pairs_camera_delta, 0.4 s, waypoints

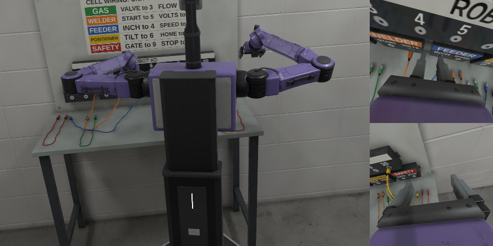R 335 -350 2011, -3 21 98, 100 -8 5, 94. L -289 -233 2124, -5 38 92, 99 -10 10, 30. Base. Camera 1628, -6 -91 -41

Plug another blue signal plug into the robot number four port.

R: position x=+0 y=+0 z=+0 | L: position x=-127 y=-72 z=-71 rotation rx=-0.1 ry=-5.8 rz=-2.0 | base forward=+0 left=+0 turn_left=+0.0
